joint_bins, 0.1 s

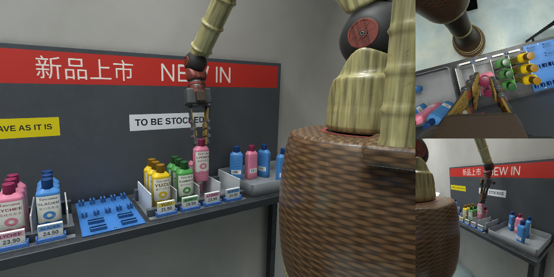R joints 13 20 39 82 7 53 -162, 551 -96 212, -20 14 -97, 59 80 0, 26. Torso joints 416. Base. Camera -35 662 368, 58 -80 -16, -81 -59 0

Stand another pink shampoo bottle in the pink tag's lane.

128 130 129 127 128 126 128 35 128 128 128 128
